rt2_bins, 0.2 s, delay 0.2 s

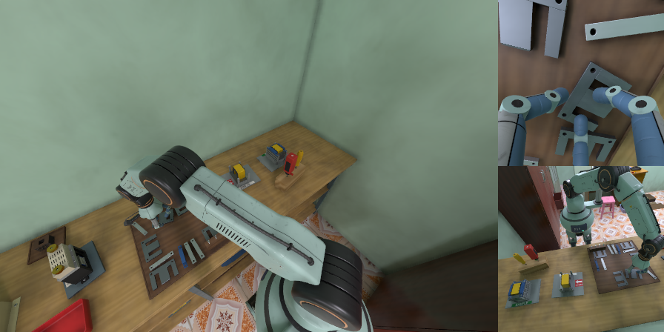R 548 299 37, 0 0 -100, 97 -25 0, 34, tips 0 -25 146, 21 12 146, -22 12 146. Base. Camera 33 164 768, 55 -39 -73, -58 -82 0

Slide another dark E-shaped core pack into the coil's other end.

0 128 128 126 128 128 128 209 128 130 128 126 127 128 129 127 128 128 128 128
